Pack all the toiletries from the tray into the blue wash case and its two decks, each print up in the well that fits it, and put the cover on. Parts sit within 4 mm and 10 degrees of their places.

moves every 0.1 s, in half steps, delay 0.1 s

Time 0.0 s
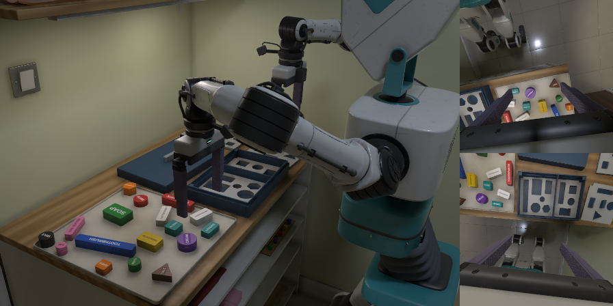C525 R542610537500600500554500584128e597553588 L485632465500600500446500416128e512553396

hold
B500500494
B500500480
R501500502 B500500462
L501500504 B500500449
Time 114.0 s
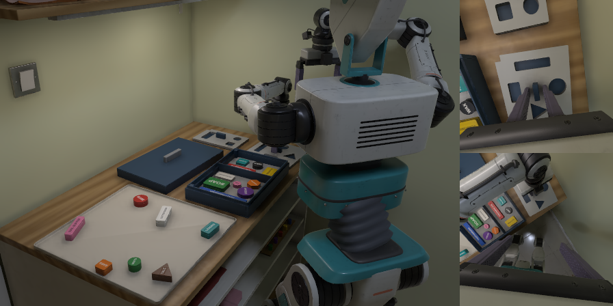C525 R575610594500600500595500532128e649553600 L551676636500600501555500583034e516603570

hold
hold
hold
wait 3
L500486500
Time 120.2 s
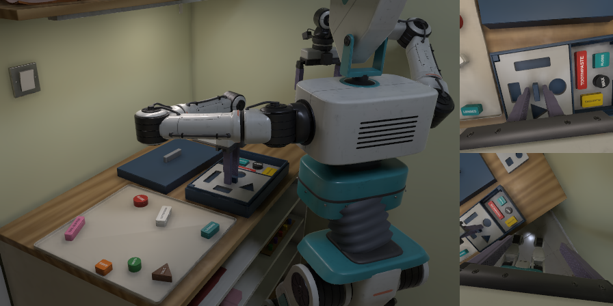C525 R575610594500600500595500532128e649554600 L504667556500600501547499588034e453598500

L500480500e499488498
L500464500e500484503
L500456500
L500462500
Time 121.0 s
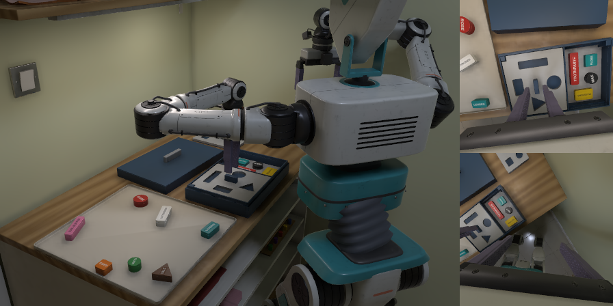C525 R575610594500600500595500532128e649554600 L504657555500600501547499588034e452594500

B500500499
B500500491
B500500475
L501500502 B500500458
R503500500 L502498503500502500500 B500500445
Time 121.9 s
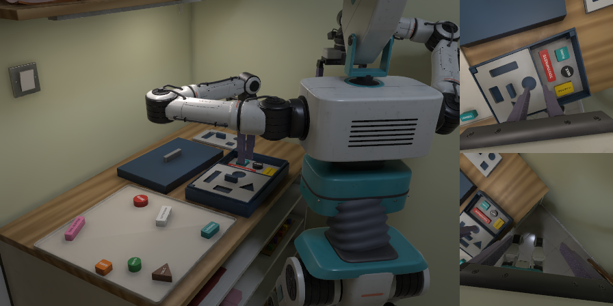C525 R598610595500600500600500509128e673554581 L519657575500600501567499574034e457594536

B500500469
B500500487
R497500500 L496502498
hold
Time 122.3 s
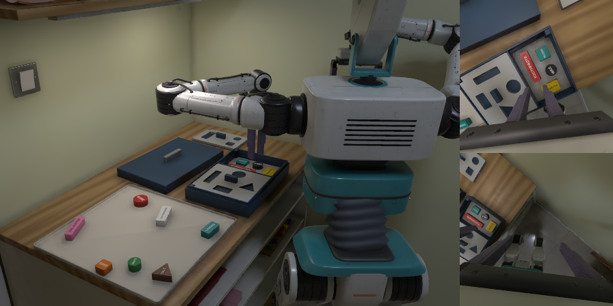C525 R605610594500600500600500501128e677554576 L526656580500600501573500568034e459594544

L500500500
hold
hold
hold
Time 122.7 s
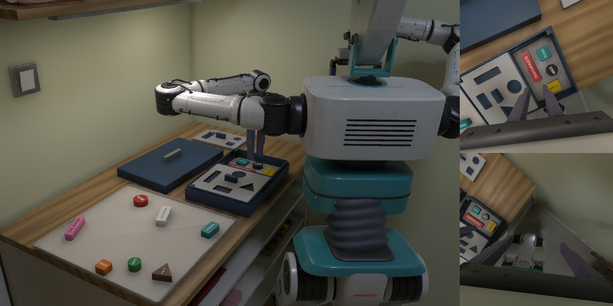C525 R604610594500600500600500502128e677554577 L525657580500600501573499569034e459594543

L494500512
L489502529501498502500
L480504553502494503500
L472506575502492506500
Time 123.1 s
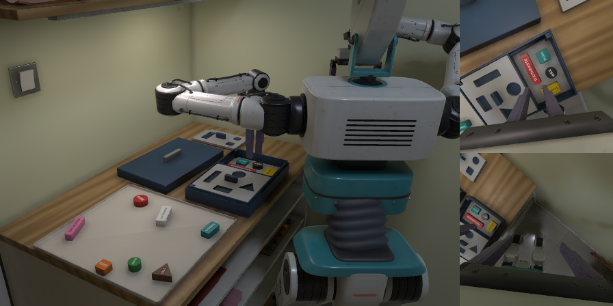C525 R604610594500600500600500502128e677554577 L524657583500600501572499569034e459594544

L469506590503492508500
L466506597506492508500
L463506599506492508500
L460506599506492508500e523496540
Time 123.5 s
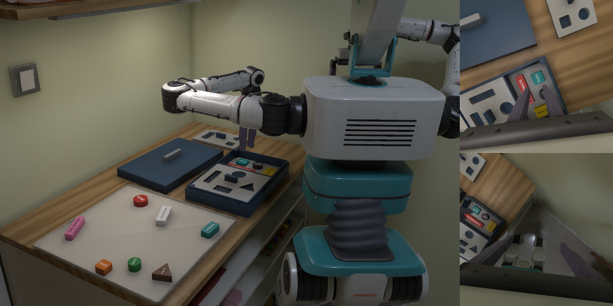C525 R604610594500600500600500502128e677554577 L516658605494600503567501574034e464595554

L462506601506492508500e527494542
L464504601508490507500e532500544
L464504601508490507500e533502543
L464504601508492507500e540498548
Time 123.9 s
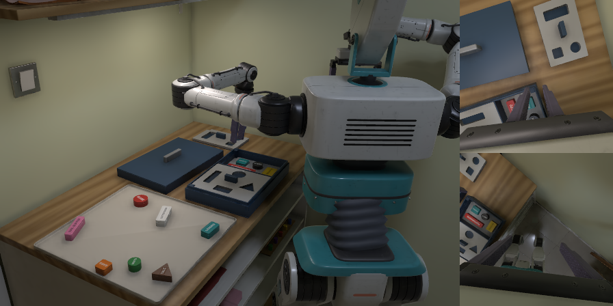C525 R604610594500600500600500502128e677554577 L508660627489599506562502579034e472595564

L463504602506492508500
L462506601508492507500
L462506601509492508500
L463508599509492508500
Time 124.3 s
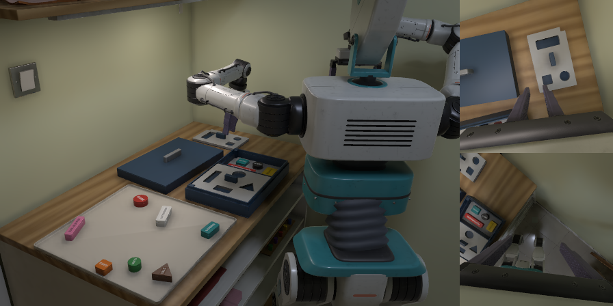C525 R604610594500600500600500502128e677554577 L501661646485598508557502582034e480595572

L469518590508492507500
L473528576508492507500
L482530549
L493528523505498504500
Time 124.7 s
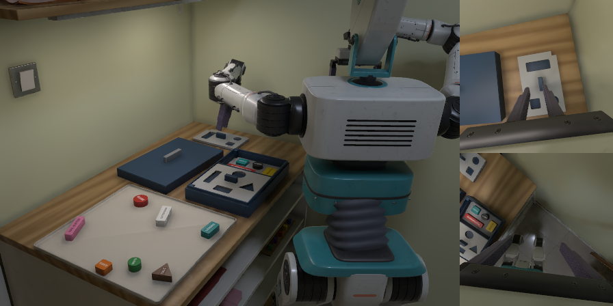C525 R604610594500600500600500502128e677554577 L494666667479597511551501586034e501598585

L497518510
hold
hold
hold
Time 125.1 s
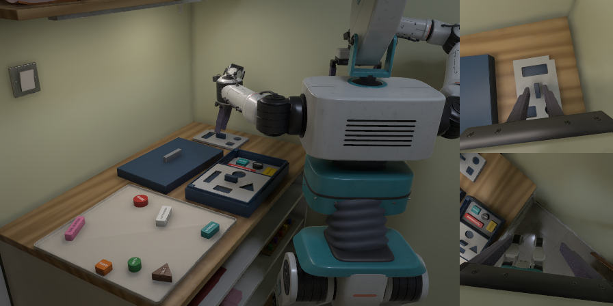C525 R604610594500600500600500502128e677554577 L494669669478597513551500586034e502599585

L501512502
L501524502501500502500
L501528502
L500524500
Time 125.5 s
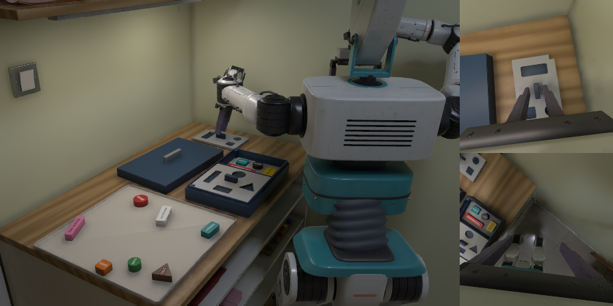C525 R604610594500600500600500502128e677554577 L494672669477596513551500586034e502601585

L501516502
L501510502
hold
hold
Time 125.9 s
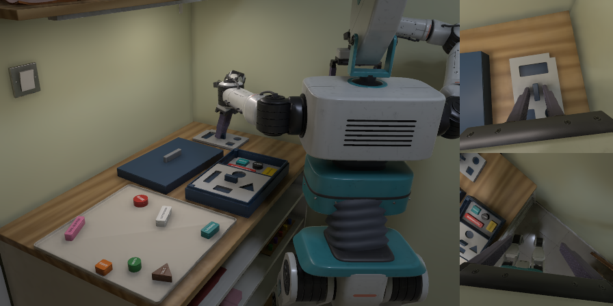C525 R604610594500600500600500502128e677554577 L494675669477596513551500586034e503603585

hold
L500500500500500500473
hold
hold
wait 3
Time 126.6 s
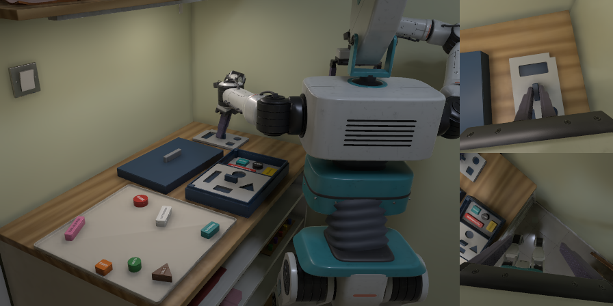C525 R604610594500600500600500502128e677554577 L494675669477596513551500586013e503603585

hold
hold
L500488500
L500472497
L504448489e473470491
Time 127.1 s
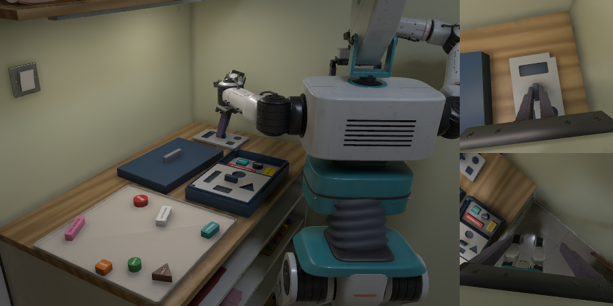C525 R604610594500600500600500502128e677554577 L494673669477596513551500586013e502601585

L510432477e458458485
L517434454499498498500
L527448431
L532464417
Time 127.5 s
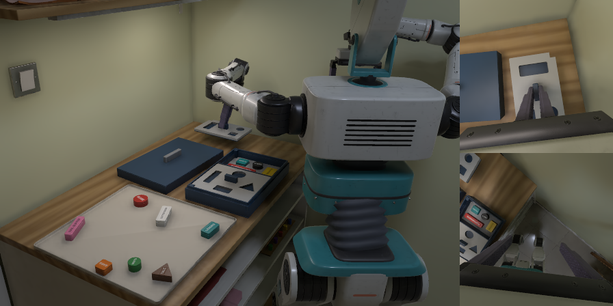C525 R604610594500600500600500502128e677554577 L498659659477596514550499587013e489594579

L536478409
L538488405497498500500
L539494404
L539500404499498498500e463498463
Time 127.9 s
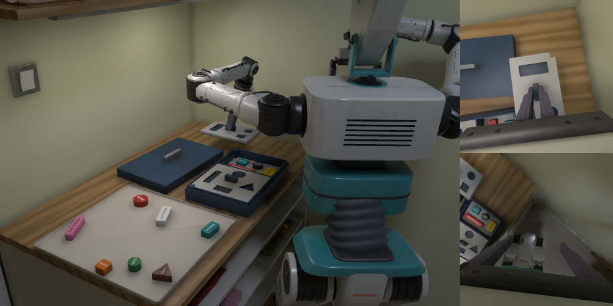C525 R604610594500600500600500502128e677554577 L505656641477596514550499587013e478593571

L539502404e469498466
L539500404497498500500e476500473
L539500407e484498479
L539500407497498500500
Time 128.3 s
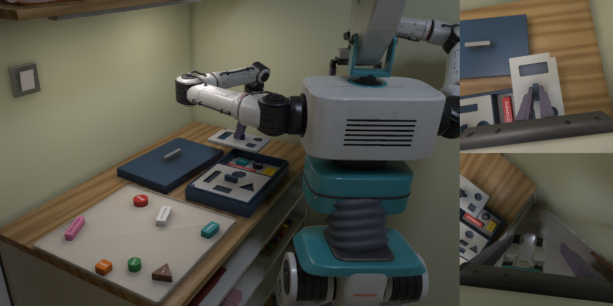C525 R604610594500600500600500502128e677554577 L513656620477596514549499587013e471593563

L539500407
L537504411499498498500
L533510421
L522516447
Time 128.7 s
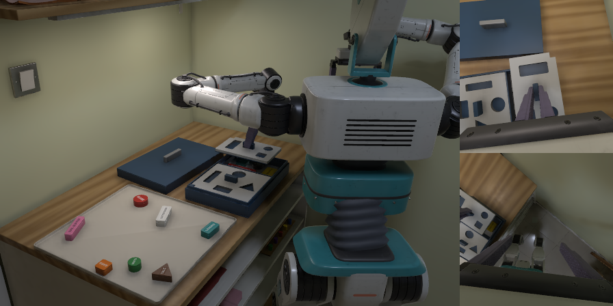C525 R604610594500600500600500502128e677554577 L521657598477596514548499588013e468594559

L512520473
L505514491
hold
hold
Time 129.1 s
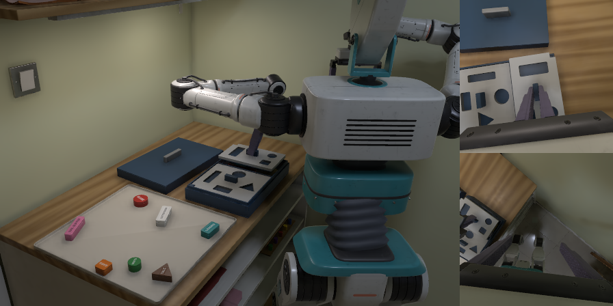C525 R604610594500600500600500502128e677554577 L523660594477596513548500588013e468595559

L500504500506500501500
L500506500511498501500
L502508499508498501500
L500508497503500500500
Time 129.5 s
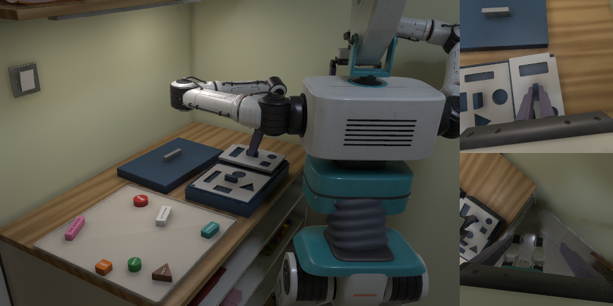C525 R604610594500600500600500502128e677554577 L523661594476596517547495588013e467596559

L502506493
L503502488
L503502490
L500504497497500500500
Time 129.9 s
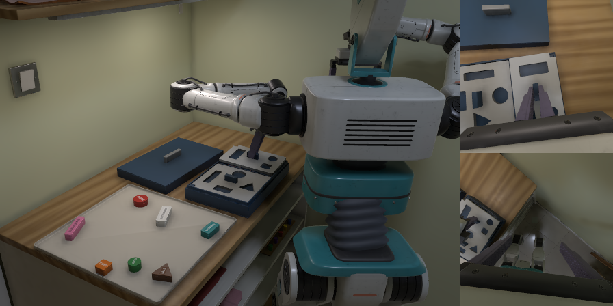C525 R604610594500600500600500502128e677554577 L523662592476595518547495588013e467596558

L500508503492500499500
L500512503489500499500
L500516503
L500518503
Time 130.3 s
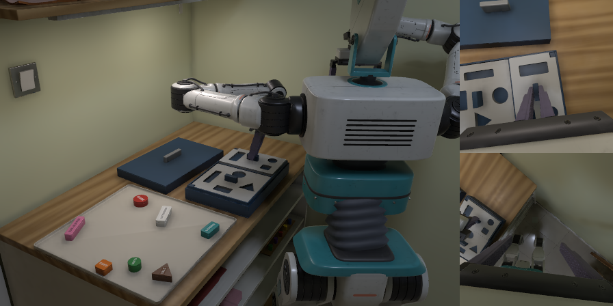C525 R604610594500600500600500502128e677554577 L523665593477597512547500588013e468597559

L501512502
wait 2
L500502500500500500540
L500502500500500500540
L500502500500500500540
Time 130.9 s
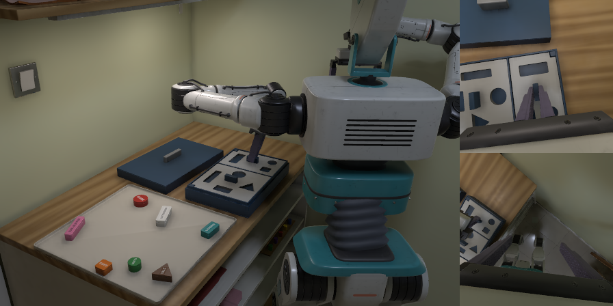C525 R604610594500600500600500502128e677554577 L523666593477596513547500588013e468598559

L500502500500500500540
L500502500500500500537
hold
hold
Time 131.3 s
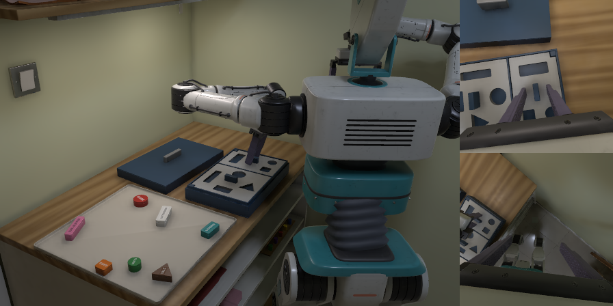C525 R604610594500600500600500502128e677554577 L523666593477596513547500588060e468598559

hold
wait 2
L500492500
L500480500
L500466500
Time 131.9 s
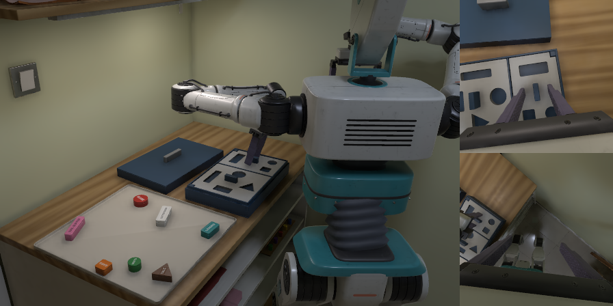C525 R604610594500600500600500502128e677554577 L523665593477596512547500588060e468597559

L500458500e500474503
L500466500
L500478500
L500488500
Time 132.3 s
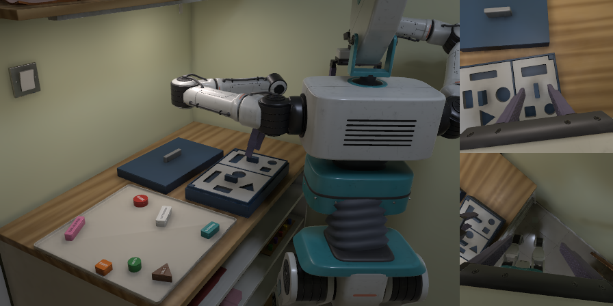C525 R604610594500600500600500502128e677554577 L523658593477596513547500588060e468594559

hold
L500500500
hold
B500500501
B500500508
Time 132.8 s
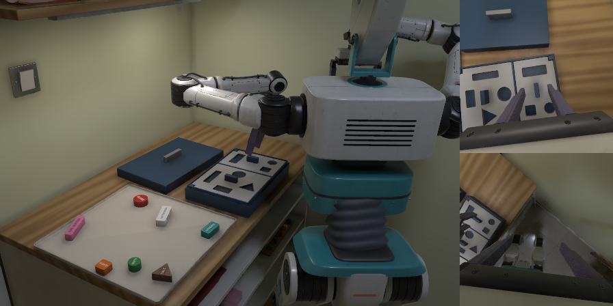C525 R604610594500600500600500502128e677554577 L523656593477596513547500588060e468593559

B500500520
B500500535
R497500500 L497500500 B500500548
B500500558
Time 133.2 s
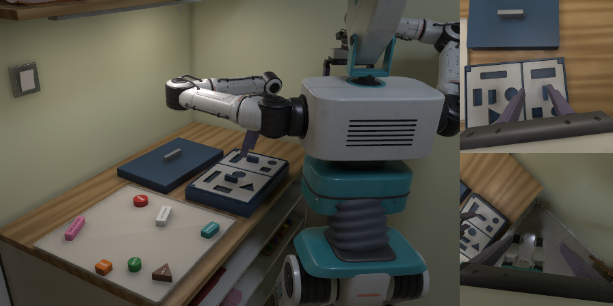C525 R595610595500600500599500512128e669554585 L514656585475596510538500593060e463593547

L499500498 B500500565
B500500569
B500500570
B500500568
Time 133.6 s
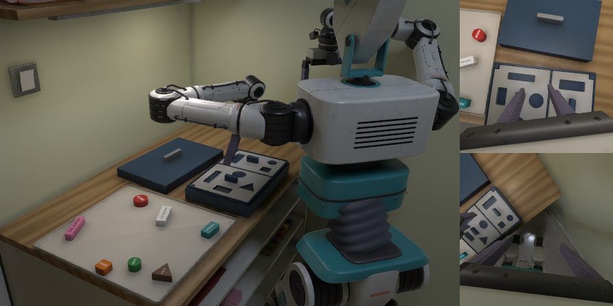C525 R575610594500600500595500532128e649554599 L498656567474596505518500598060e456593518

B500500564
R500500500 B500500556
B500500545
B500500533
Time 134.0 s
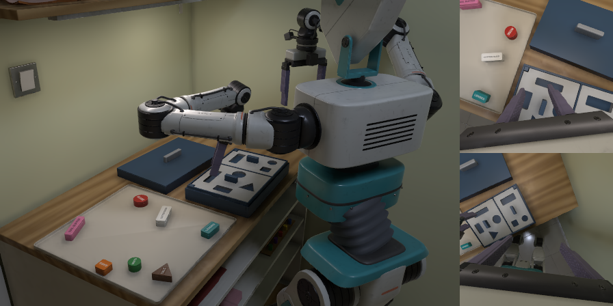C525 R559610589500600500587500548128e631554608 L488656550474596500500500600060e455593494

B500500519
R501500502 L501500502
hold
R503500500
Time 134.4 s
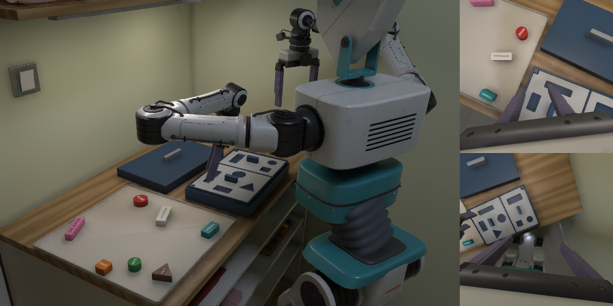C525 R557610589500600500586500551128e628554610 L487656547474596499497500600060e456593490

hold
hold
hold
L491500492
L478500479499502498500
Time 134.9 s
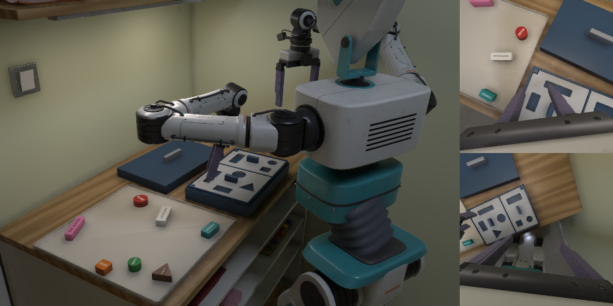C525 R557610588500600500586500551128e628554610 L487656547474596499497500600060e456593490

L464500460499502496500
L450502442501504494500
L442502429499506493500
L442500419498506494500
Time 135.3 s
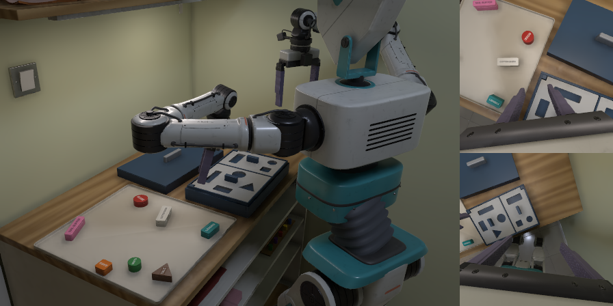C525 R557610588500600500586500551128e628554610 L477657536477597500500500600060e456594468

L447500415499504493500
L451502411499504493500
L456502408498506494500
L462500405498506494500
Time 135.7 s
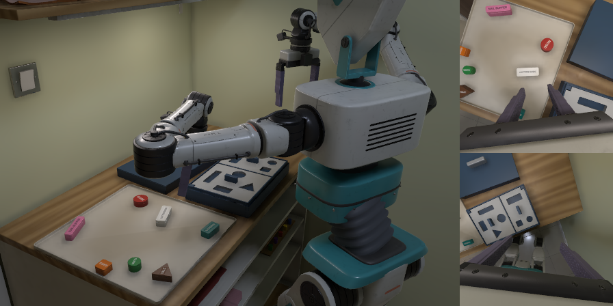C525 R557610588500600500586500551128e628554610 L467657520482598500503500600060e464594446

L471500404498506491500e575504404
L477502402498506491500e581506415
L484502398498506494500e585506424
L492500398498506494500e589506436
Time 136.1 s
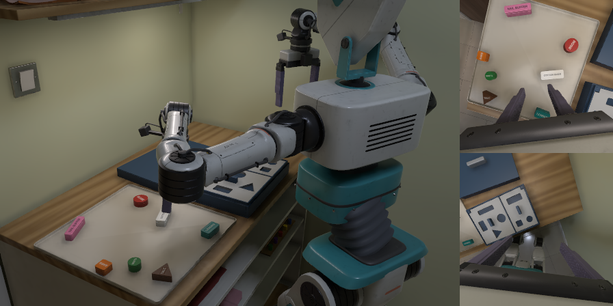C525 R557610588500600500586500551128e628554609 L459657496489599500508501600060e486594420

L499502397499506493500e593504443
L504506398499506493500e594504452
L511512400499506493500e592502462
L515522405498506494500e586504471
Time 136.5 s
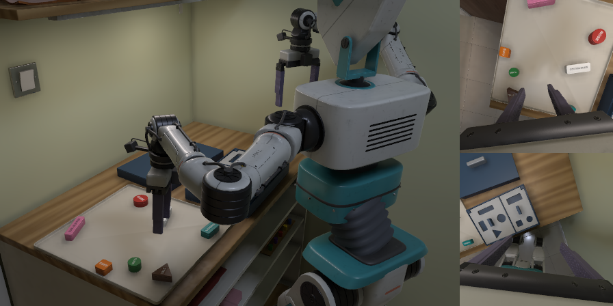C525 R557610588500600500586500551128e628554609 L459658475493600501512500599060e502595411

Re498500501 L516538417498506494500e569506482
L515548438498504494500e551502488
L510544464499504496500e523502497
L505532486e507502499
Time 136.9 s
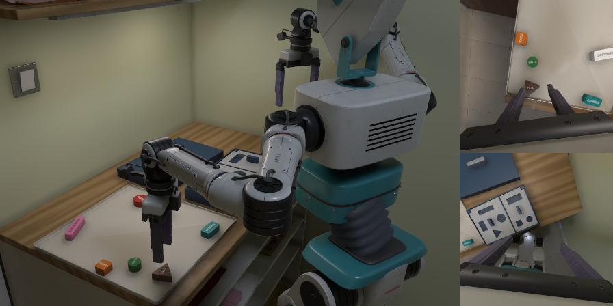C525 R557610588500600500586500551128e628554610 L462667456499600500517500599060e519597405

L500516497499500498500e496502501
hold
L500500500
hold
